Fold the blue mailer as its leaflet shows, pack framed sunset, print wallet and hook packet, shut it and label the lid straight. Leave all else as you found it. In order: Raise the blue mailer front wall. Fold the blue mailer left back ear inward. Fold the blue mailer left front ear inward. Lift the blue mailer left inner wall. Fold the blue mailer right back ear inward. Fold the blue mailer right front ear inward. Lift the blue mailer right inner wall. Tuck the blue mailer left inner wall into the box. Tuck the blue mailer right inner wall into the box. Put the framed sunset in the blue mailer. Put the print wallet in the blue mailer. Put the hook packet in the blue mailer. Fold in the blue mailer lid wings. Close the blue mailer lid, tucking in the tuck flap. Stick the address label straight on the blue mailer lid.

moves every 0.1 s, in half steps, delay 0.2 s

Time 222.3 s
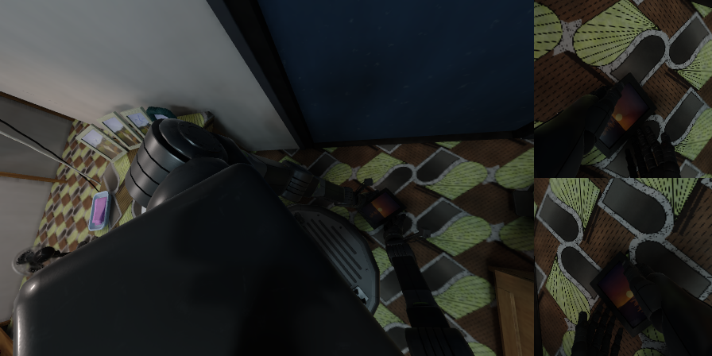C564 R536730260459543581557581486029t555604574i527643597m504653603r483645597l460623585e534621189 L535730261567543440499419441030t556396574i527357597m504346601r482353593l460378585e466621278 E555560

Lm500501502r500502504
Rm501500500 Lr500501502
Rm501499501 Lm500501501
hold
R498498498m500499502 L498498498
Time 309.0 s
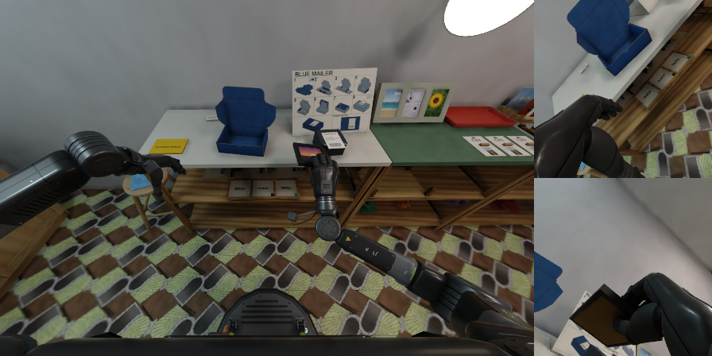C549 R539606362501523597500403523007t515536624i520558625m504558625r487556621l472556609e602613264 L424610341498600494474494404096t515512623i521394624m504394625r488393622l472396602e366569263 E500548

B549501504
B539501503
B524501503
hold
hold
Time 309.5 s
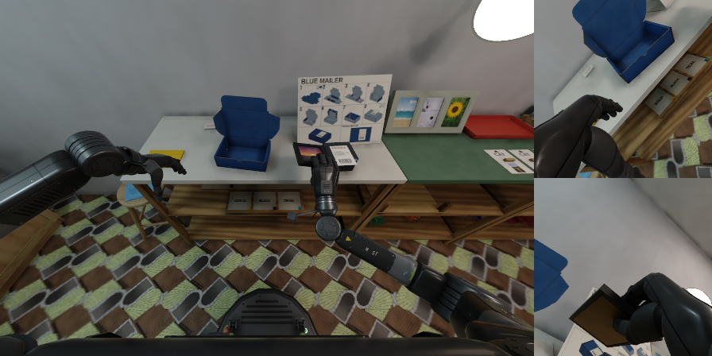C550 R539608360501525597500403525007t515536624i520558625m504558625r487556621l472556609e602613259 L424611339498600493474493404096t515512623i521394624m504394625r488393622l472396602e366569259 E500548

hold
hold
hold
hold
hold
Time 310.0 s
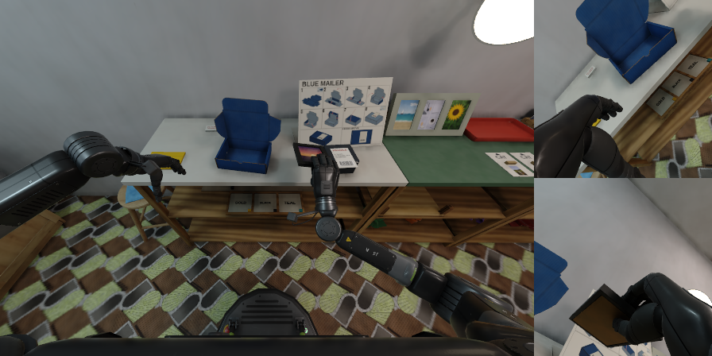C550 R539607361501524597500403524007t515536624i520558625m504558625r487556621l472556609e602613263 L424610340498600494474494404096t515512623i521394624m504394625r488393622l472396602e366569262 E500548

Rt499521492m501496499
hold
hold
hold
hold
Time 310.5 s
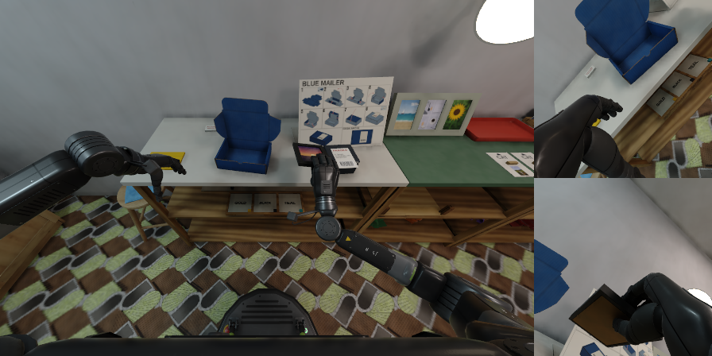C550 R539607361501524597500403524007t515536624i520558625m504558625r487556621l472556609e602613262 L424610340498600493474493404096t515512623i521394624m504394625r488393622l472396602e367569261 E500548

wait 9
R496522502506500496500
R490544504512498493500
R484562505516498491500
R484560505516496491500
R486560505516496489500
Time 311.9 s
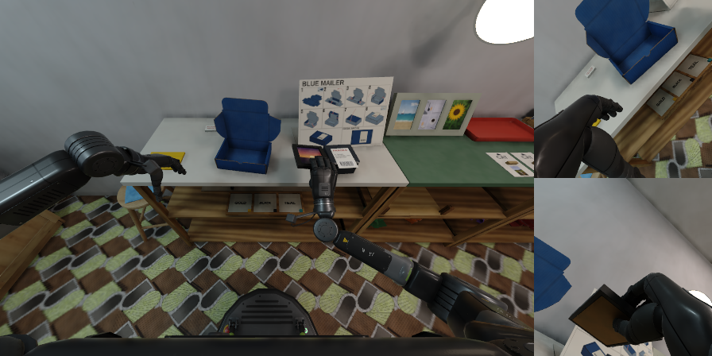C550 R538611361501521598498402521007t515536624i520558625m504558625r487556621l472556609e601615262 L424610340498600494474493404096t515512623i521394624m504394625r488393622l472396602e366569261 E500548

R488560505516498489500
R490560502514498493500
R494562502512498497500
R498562500510500500500t501522492m500495498
R500558500508500500500
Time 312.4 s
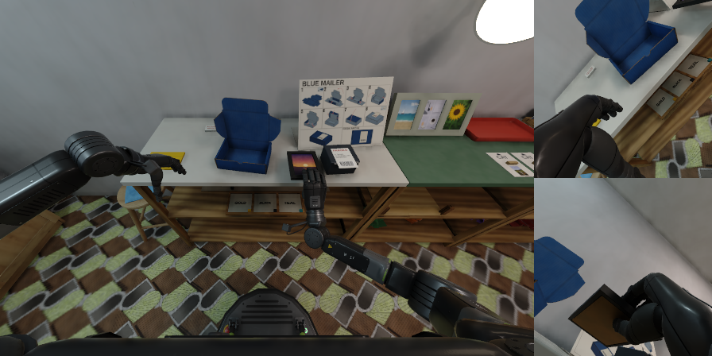C550 R534626362500508600491401508007t515536624i520558625m504558625r487556621l472556609e593619265 L424610340498600493474493404096t515512623i521394624m504394625r488393622l472396602e366569261 E500548

R500538498
hold
hold
hold
hold
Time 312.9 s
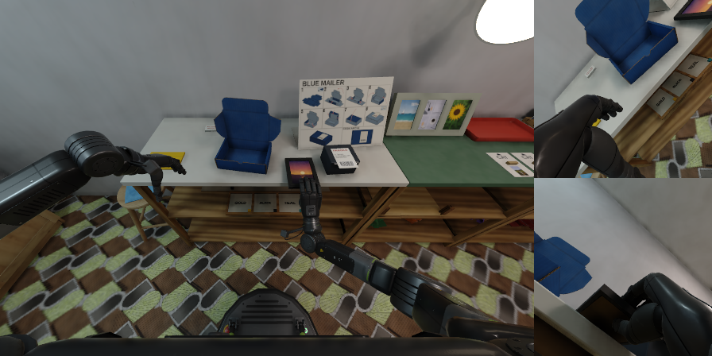C550 R534637362499502600490401502007t515536624i520558625m504558625r487556621l472556609e586621267 L424610340498600493474493404096t515512623i521394624m504394625r488393622l472396602e367569261 E500548

hold
R504498498
R504498498502500500500
hold
R502498500
hold
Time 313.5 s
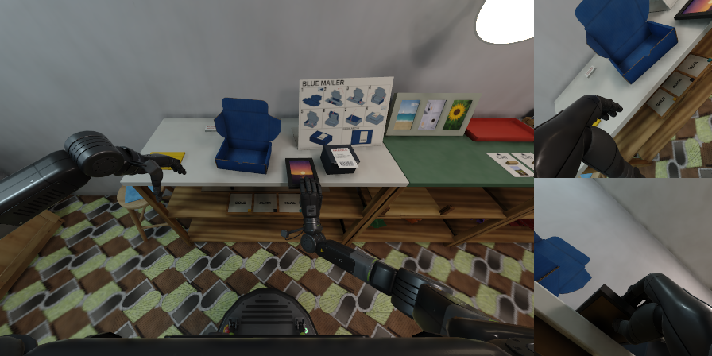C550 R534637362499502600490401502007t515536624i520558625m504558625r487556621l472556609e586621266 L424610340498600493474493404096t515512623i521394624m504394625r488393622l472396602e367569261 E500548

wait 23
R502504500502500500500
R502508498
R500512498504500500500
R500512498504500500500
R500512500504500500500
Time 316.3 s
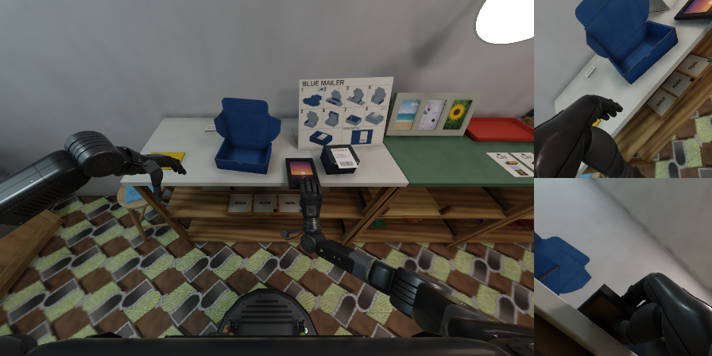C550 R534637362499502600490401501007t515536624i520558625m504558625r487556621l472556609e585621267 L424610340498600493474493404096t515512623i521394624m504394625r488393622l472396602e367569261 E500548

R502510500504500500500
R502508500
R502506498
R502506500502500500500
R502506500
